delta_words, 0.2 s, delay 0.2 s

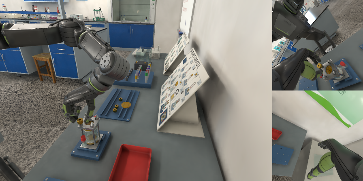R -297 45 41, 0 100 0, 90 0 -44, 96, tips 15 -12 123, 21 106 124, 4 106 125, -13 107 122, -28 104 102. L -179 330 408, -11 99 -11, 99 9 -13, 25, tips 15 -27 124, 24 -67 125, 6 -67 125, -10 -40 66, -22 -39 59. Base. Camera 467, 1 48 88, 100 -1 0

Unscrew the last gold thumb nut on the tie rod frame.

R left 1 up 1 tipaway 0 L down 2 near 1 tipaway 1 cw 21 tipright 1 close 14t500493500i499509500m500509500r500500500l500500500 B500500500
